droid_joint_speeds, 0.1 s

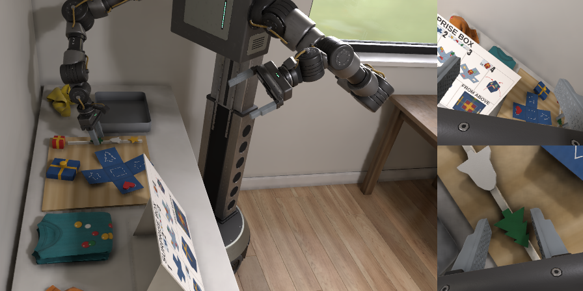R joints 64 30 -114 77 -46 4 -170, 440 -225 30, -18 25 -95, 81 59 0, 47. L joints -24 66 54 139 -60 -3 -62, 436 413 505, 81 -40 -42, -29 -91 31, 110. Torso joints 911. Base. Camera 1304 975 1040, -68 -48 -56, -65 75 14

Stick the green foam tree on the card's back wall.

[0.00, -0.02, 0.00, -0.03, 0.00, 0.02, -0.01, 0.72, 0.00, 0.00, -0.01, 0.00, 0.00, 0.00, 0.00, 0.00, 0.000, 0.000, 0.000, 0.00]
